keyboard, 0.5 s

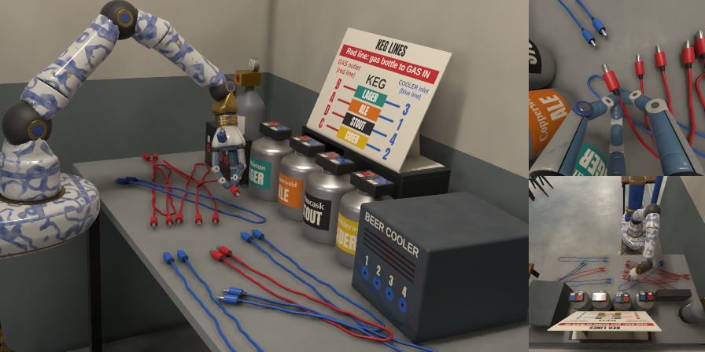R -46 626 1709, 16 92 -37, -77 35 54, 3, tips 0 -6 147, 13 7 148, -7 4 146. Base. Camera 1478, 2 33 94, 100 -6 0

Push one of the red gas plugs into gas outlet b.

> x3
